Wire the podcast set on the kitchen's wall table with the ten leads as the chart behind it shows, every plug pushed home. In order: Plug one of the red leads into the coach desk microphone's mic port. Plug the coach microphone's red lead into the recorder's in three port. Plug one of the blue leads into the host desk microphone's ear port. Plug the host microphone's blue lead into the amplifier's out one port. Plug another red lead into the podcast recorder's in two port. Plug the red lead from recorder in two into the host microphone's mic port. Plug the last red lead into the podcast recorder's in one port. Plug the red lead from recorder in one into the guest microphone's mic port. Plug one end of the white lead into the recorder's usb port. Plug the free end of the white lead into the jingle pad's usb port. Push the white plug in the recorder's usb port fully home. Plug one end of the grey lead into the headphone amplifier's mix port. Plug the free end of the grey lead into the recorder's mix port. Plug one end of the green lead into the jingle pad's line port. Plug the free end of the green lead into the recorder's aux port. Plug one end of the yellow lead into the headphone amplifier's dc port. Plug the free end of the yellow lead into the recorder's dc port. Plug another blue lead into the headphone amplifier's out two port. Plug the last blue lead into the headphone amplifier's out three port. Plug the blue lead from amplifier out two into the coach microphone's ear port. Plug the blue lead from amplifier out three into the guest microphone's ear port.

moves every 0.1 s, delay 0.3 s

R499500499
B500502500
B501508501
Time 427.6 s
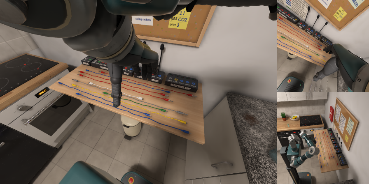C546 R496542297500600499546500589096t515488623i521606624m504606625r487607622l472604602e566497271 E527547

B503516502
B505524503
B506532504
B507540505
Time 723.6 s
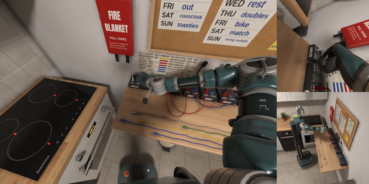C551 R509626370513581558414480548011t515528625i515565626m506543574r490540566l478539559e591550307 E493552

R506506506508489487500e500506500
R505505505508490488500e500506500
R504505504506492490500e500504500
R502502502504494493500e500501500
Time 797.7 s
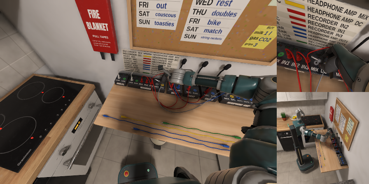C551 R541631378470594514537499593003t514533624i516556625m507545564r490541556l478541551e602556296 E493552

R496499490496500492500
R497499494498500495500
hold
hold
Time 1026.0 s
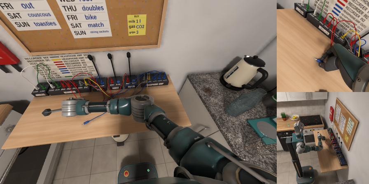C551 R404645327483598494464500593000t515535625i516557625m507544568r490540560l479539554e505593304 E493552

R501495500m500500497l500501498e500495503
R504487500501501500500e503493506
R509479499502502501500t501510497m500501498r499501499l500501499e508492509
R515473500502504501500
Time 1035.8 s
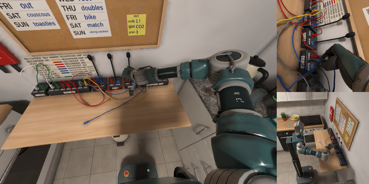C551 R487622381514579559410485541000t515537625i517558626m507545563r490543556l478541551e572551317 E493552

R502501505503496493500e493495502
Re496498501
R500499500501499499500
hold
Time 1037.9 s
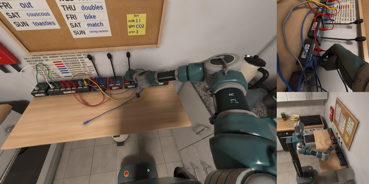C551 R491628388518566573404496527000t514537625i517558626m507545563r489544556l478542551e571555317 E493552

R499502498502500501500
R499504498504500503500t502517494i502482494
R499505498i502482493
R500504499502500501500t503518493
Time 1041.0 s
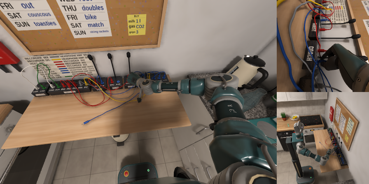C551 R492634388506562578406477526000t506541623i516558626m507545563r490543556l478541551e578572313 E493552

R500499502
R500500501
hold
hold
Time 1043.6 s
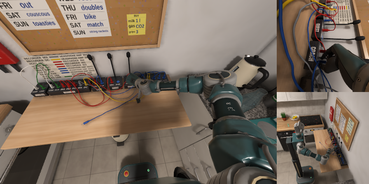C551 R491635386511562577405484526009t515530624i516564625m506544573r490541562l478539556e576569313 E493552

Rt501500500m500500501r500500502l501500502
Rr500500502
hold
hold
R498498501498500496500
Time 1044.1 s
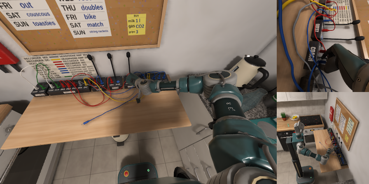C551 R491634386511562577405484527009t515530625i515564625m506543574r490540565l479539559e576569313 E493552

R498496503497500492500
R498494505496500489500e482470512
R499495505496500489500e481470511
R499495503t499500500e487480507
R499498500499500497500e494492503
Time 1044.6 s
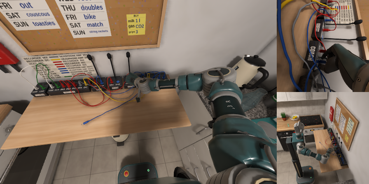C551 R491634387515564576404491527009t516530624i515564625m506544574r490541566l479539559e572562316 E493552

hold
hold
hold
Rt500505500i500495500
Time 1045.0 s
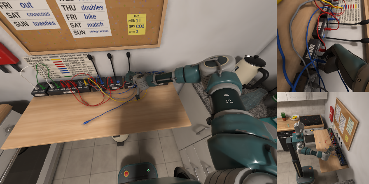C551 R491632389521564574404500527009t515530624i515564625m506544574r490541566l479539559e569556318 E493552

hold
Rt500505500
Rt500505500i501495500
Rt500501500i501495500
Rt500503499i500496499
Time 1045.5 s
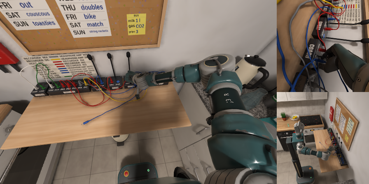C551 R491632389521564574404500527003t515534624i516560625m506544574r490541566l479539559e568556318 E493552

Rt501510497i501490497m500500498r500500498l500501499
Rt502516495i503485494m500500497r500500497l500500497
Rt502517495i503484494m500500497l501500497
Rm500500497r500500497l501500497
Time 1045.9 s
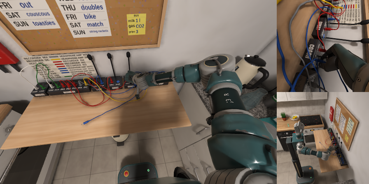C551 R491632389521564574404500527002t515534625i516558626m506544574r490541566l479539559e568556318 E493552

Rm500500497r500500497l501501497
Rm500500497
Rm500500497r500500497l500500498
Rt502518493i503482493m500500497l500500498
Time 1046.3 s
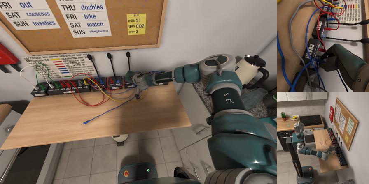C551 R491632389521564574404500527000t515536625i517557626m506544570r490541562l479539556e568556318 E493552

R500502498501500503500t503527488i504474487m500500497r500501497
R501503498502500507500t504531485i505470484m500500497l500501498
R502505498502500509500m500500497
R503507498502500509500t505531486m500501498r500501498l500501499
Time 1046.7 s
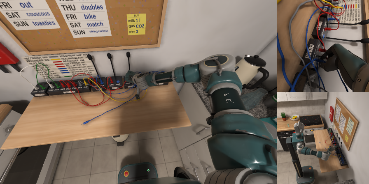C551 R491632389521564574404500527000t515536624i518557626m506544567r490540559l479540553e568556318 E493552

R504509498502500506500m500501498l500501499
R505512498
R504512498
R503510499
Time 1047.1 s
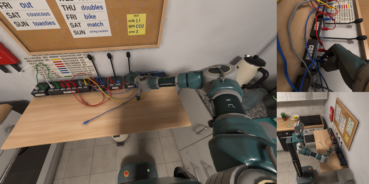C551 R491633389512563576405486526000t511538624i516558626m506545563r490542556l478541551e575566315 E493552

R501505500
R499501500
R499500500
hold
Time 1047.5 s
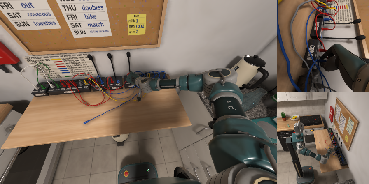C551 R492634389511563577405485526000t510539623i516559626m506545563r490542556l478541551e575567315 E493552

hold
R501503499500501501500
R502506499500501502500
R503509498500500502500
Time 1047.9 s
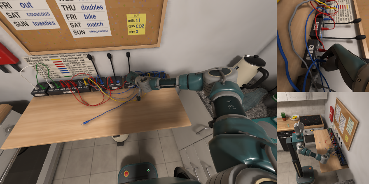C551 R491633389512563576405486526000t511539624i516558626m506545563r490542556l478541551e575566315 E493552

R504511498
R504514498
R504516499
R504515499
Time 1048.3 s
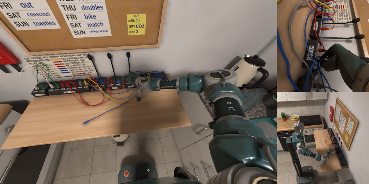C551 R492634389510563577405483526000t510539623i516559626m506545563r490542556l478541551e576568314 E493552

R504511499
R502506500
R500501500
R499500500e498493502
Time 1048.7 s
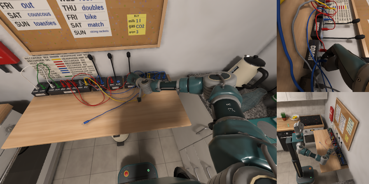C551 R492635389509563577405482526000t507541622i516559626m506545563r490542556l478541551e576570314 E493552

Re497495502
hold
hold
hold
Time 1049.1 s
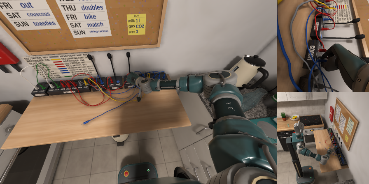C551 R491635388510564577405483526000t509540623i516559626m506545563r490542556l478541551e576569314 E493552

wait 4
R500501499t509524489i505470486m500500501r499501500l500500501
R500500499500500500500t508511495i503483493m500500502r499500503l500500503
Rt507495500i500499498m500499506r500498508l501498507
Rt506490501i498505499m500499510l500498505
Rt506490502i497506500r500499503l500499503
Rt503492501i498505500r500500502l500500502
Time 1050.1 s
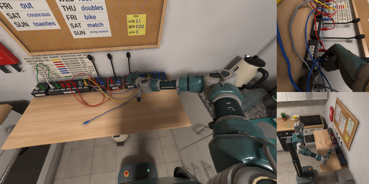C551 R491634388510563577405483526000t510538623i517559626m506545565r490542559l478541554e576568314 E493552

Rt501497501i499504500m500500502r500500502
hold
Rr500500502l501500501
hold
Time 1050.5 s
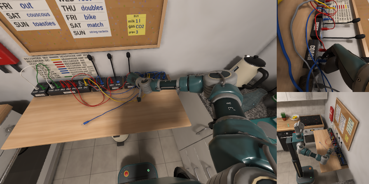C551 R492635388510564577405483526009t515530624i515564625m507544573r490540564l478540558e576569314 E493552

hold
R497498494498500494500i500500501l500499501
R497497490496500487500i500499501
R496495487496500483500
R498497487496500482500t500501500i500498500
R500499488496500485500
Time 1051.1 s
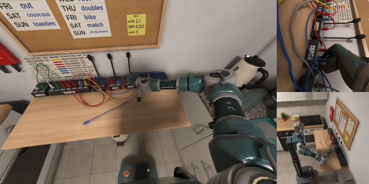C551 R491635387513564575404489526011t515529625i515566626m507544574r490540566l479539559e573563316 E493552

R501501492497500489500e483479507
R503503495498501494500
R504503499
R507503500499500499500
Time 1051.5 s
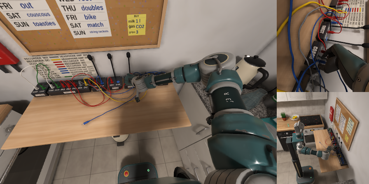C551 R492634382527564572404511526009t516530625i515564626m507544574r490540566l479539560e566552319 E493552

R508501500
R509501500
R509501500i500499499
R510501501
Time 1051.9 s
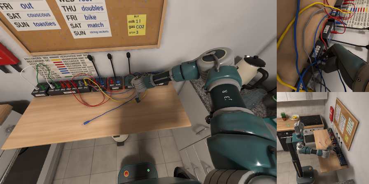C551 R495635382530564571405516526009t516530625i515564626m507544574r490540566l479539560e566551319 E493552

R510500501i501497499
R508498500i501496499
R505496499i501495499
R499493498501501502500i501494499
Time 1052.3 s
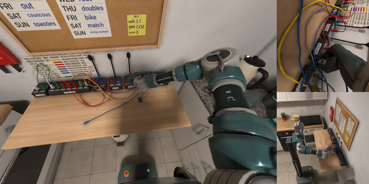C551 R498635383530564571405515526010t516530625i515567626m507544574r490540566l479539560e569551318 E493552

R493492497502501504500
R487495497502500508500i500498500
R483498499503500510500i499501500
R486500503503500509500i499502501
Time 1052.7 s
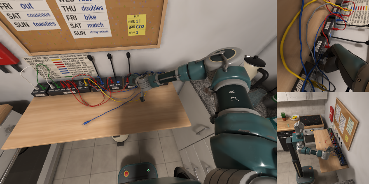C551 R499634382529564571405514527008t516530625i516562625m507544574r490540566l479539560e571551317 E493552

R490500506502500505500
R493500508i500501500
R494500509501500501500
R495500510
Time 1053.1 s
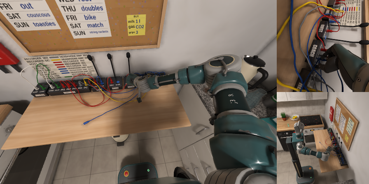C551 R494633383522565573404502527008t516530625i515562625m507544574r490540566l479539560e572557317 E493552

R497500509e493499503
R498499505
hold
Ri499502501
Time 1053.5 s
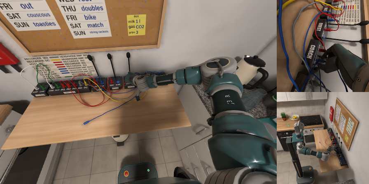C551 R491633387521564574404500527008t516530625i515563625m507544574r490540566l479539560e569558318 E493552

hold
hold
Ri500501500
hold
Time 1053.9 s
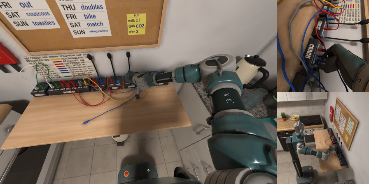C551 R491632388521564574404500527009t516530625i515564626m507544574r490540566l479539560e569556318 E493552

hold
R498499493499499497500
R499499488498499493500i500500499
R501500486498500491500
R505501488498501492500
R508502490498501493500
R508502493498500495500i500500501
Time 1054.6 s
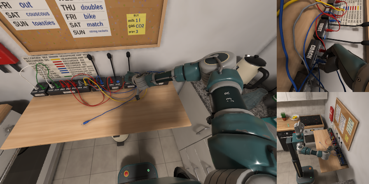C551 R492632386524564573404506526009t516530625i515564625m507544574r490540566l479539560e568554318 E493552

R507504497
R505504501
R506504502500500499500
R506502503
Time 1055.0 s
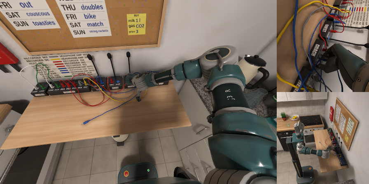C551 R495633383529564571405515526009t516530625i515564626m507544574r490540566l479539560e567550319 E493552

R507501503
R508501504
R509501505
R509501505i500499499
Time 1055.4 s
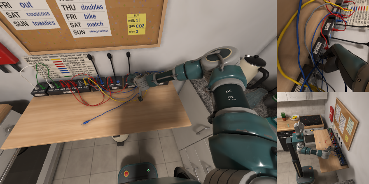C551 R498634384530564571405515526009t516530625i515564626m507544574r490540566l479539560e568550319 E493552

R508501504
R508500504
R505496501i500501500
R501492497t499499500
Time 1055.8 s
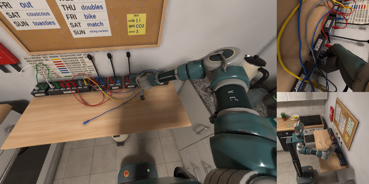C551 R501634386530564571405515526008t516530625i515563625m507544574r490540566l479539560e570550318 E493552

R495490493t499498500e503498499
R491492490e503503499
R488496489500500501500e500505500
R485499490501500502500e497506502
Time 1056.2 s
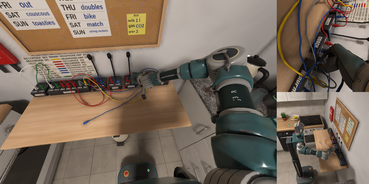C551 R502633385530564571405515526008t515530625i515564625m507544574r490540566l479539560e572550317 E493552

R483500494502500507500t500501500
R483501498503500511500
R488502503503500510500
R491501506502500507500
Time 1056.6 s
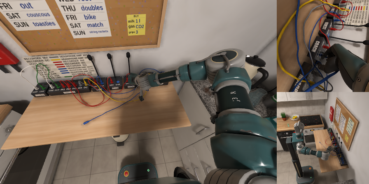C551 R497632382528564572404513526010t515529625i515564625m507544574r490540566l479539560e571551317 E493552

R493500508
R494500509
R495499509
R496500508
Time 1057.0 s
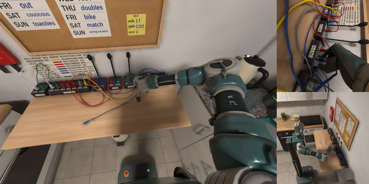C551 R492633385520565573404500527009t515530625i515564625m507544574r490540566l479539560e572559317 E493552

R498499505
hold
R499499499m499500501
hold
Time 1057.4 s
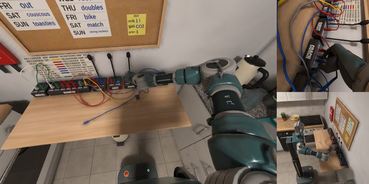C551 R491633388520565574404500527009t515530625i515564625m507544574r490540566l479539560e570559317 E493552

hold
hold
hold
R499500499
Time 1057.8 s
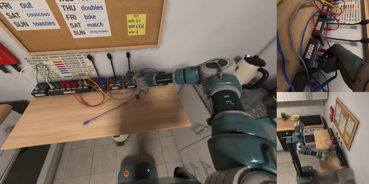C551 R491633388520565574404500527009t515530625i515564625m506543574r490540566l479539560e570559318 E493552

hold
R499501499
R499500499
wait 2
Rt500503500i500500501
